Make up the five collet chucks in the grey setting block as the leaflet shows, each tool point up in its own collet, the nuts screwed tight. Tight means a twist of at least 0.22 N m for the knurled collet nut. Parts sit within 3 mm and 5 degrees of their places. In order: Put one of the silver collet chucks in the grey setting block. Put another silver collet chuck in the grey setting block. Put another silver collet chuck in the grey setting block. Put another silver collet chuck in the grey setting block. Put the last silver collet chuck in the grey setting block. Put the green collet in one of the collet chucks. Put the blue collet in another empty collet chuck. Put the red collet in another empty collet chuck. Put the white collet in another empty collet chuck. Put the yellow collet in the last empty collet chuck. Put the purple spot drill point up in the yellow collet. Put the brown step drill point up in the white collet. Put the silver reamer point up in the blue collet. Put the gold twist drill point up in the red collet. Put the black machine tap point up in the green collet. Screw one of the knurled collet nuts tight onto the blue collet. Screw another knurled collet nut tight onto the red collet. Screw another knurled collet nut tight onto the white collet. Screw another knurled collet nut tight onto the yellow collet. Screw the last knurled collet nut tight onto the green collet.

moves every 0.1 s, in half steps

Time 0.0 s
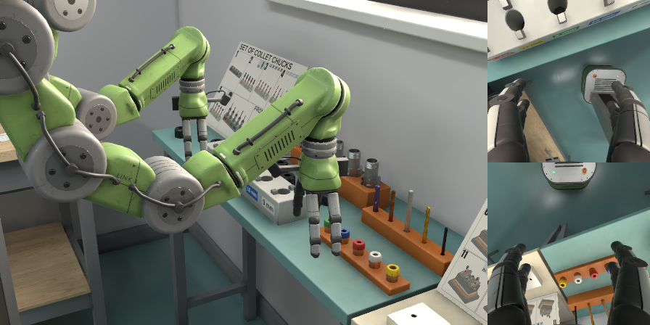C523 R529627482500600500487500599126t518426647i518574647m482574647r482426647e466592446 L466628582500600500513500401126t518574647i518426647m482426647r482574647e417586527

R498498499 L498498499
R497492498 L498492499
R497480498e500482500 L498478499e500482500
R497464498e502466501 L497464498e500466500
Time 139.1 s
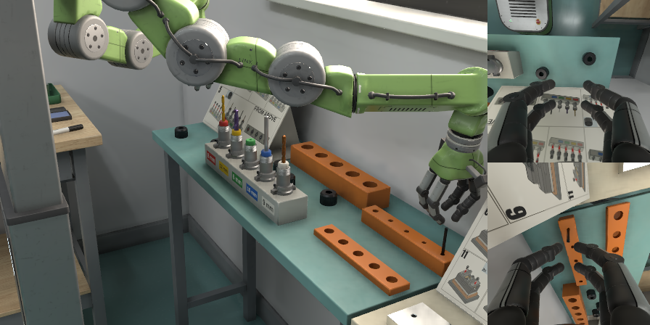C523 R593628499495599517404500474016t518484647i518516647m482516646r482484646e519558494 L462612679501600500455500589042t518529646i518471647m482471646r482529646e423573616

hold
R496498502
hold
hold
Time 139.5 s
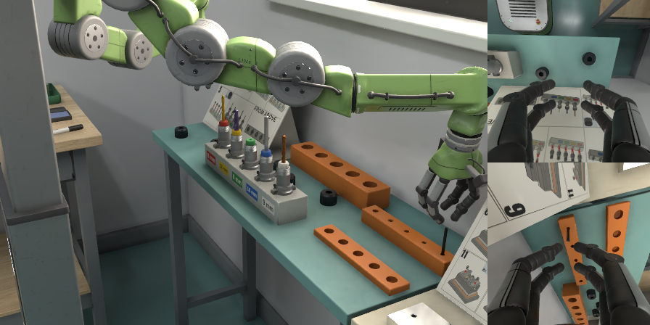C523 R593628499495599517404500474016t518484647i518516647m482516646r482484646e519558495 L462612679501600500455500589042t518529646i518471647m482471646r482529646e423573616

R497508500
R497520500
R496530502
R497532500
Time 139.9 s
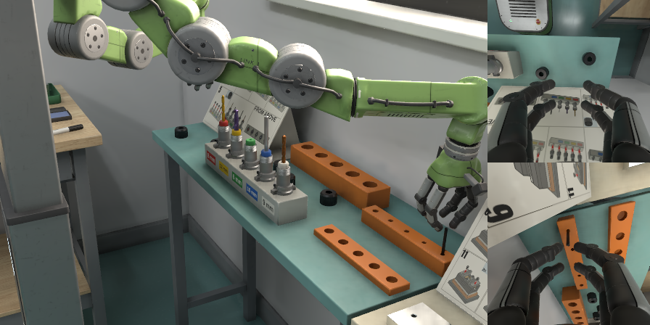C523 R593633500495599517404500474016t518484647i518516647m482516646r482484646e519559495 L462612679501600500455500589042t518529646i518471647m482471646r482529646e423573616

R497530500
R497524500
R497512500501500498500
hold
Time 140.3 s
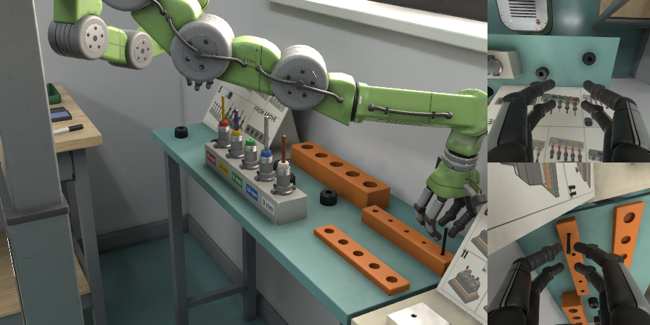C523 R593638500495598517404500474016t518484647i518516647m482516646r482484646e520560495 L462612679501600500455500589042t518529646i518471647m482471646r482529646e423573616

hold
hold
hold
R497498498t500503500i500497500m500498501r500502501
Rt500506500i500494500m500496501r500504501
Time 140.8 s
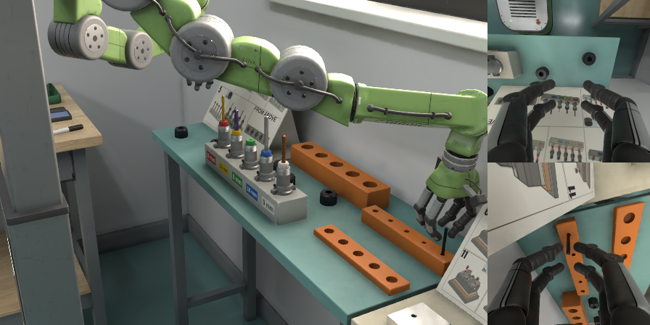C523 R593638499496598517404500474013t518485647i518515647m482515647r482485647e520560494 L462612679501600500455500589042t518529646i518471647m482471646r482529646e423573616

Rm500495500r500505500
Rt500506500i500494500m500494500r500506500
Rt500505500i500494500m500494500r500506500
Rt500501500i500499500m500494500r500506500
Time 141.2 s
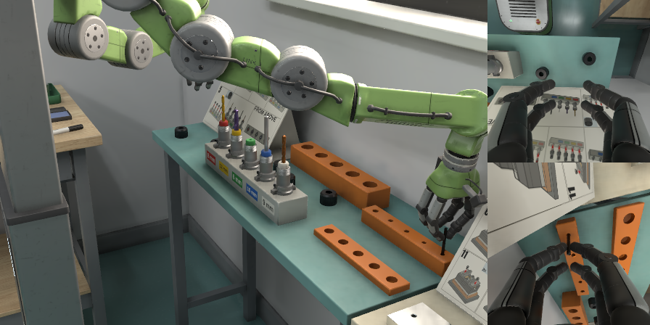C523 R593638499496598517404500474003t518491648i518510648m482509647r482492647e520560494 L462612679501600500455500589042t518529646i518471647m482471646r482529646e423573616

Rt500502499i500497499m500496499r500503499
R496498499t500506497i500492496m500495497r500505497
Rt500509496i500487494m500491495r500509495
hold
